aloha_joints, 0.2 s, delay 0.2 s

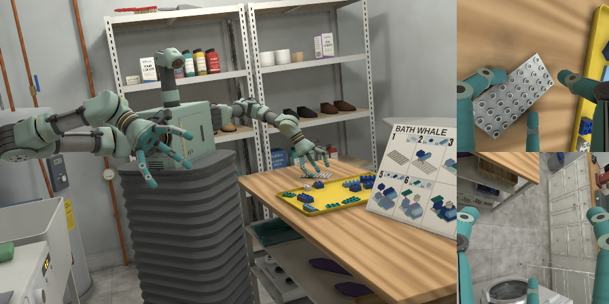R joints 72 117 -46 143 -109 65 -97, 338 -430 307, 78 1 -62, 29 -90 34, 142, tips 0 -82 147, 71 41 147, -71 41 147. L joints 86 96 -105 122 -131 54 19, 401 480 34, 51 -3 -86, 86 -5 51, 76, tips 0 44 147, 41 -23 147, -40 -23 147. Torso joints 364. Base. Camera 943 -1197 501, -50 85 -19, 87 48 -13
[1.502, 1.673, -1.838, 2.131, -2.294, 0.945, 0.328, 0.53, 0.000, 0.044, 0.147, 0.041, -0.023, 0.147, -0.040, -0.023, 0.147, 1.250, 2.045, -0.797, 2.493, -1.901, 1.143, -1.687, 1.00, 0.000, -0.082, 0.147, 0.071, 0.041, 0.147, -0.071, 0.041, 0.147, 0.364, 0.000, 0.000, 0.000]

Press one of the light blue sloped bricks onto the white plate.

[1.531, 1.467, -1.752, 2.302, -2.567, 1.339, 0.726, 0.53, 0.000, 0.046, 0.147, 0.040, -0.023, 0.147, -0.039, -0.023, 0.146, 1.250, 2.045, -0.799, 2.492, -1.902, 1.142, -1.686, 1.00, 0.000, -0.082, 0.147, 0.071, 0.041, 0.147, -0.071, 0.041, 0.147, 0.364, 0.000, 0.000, 0.000]
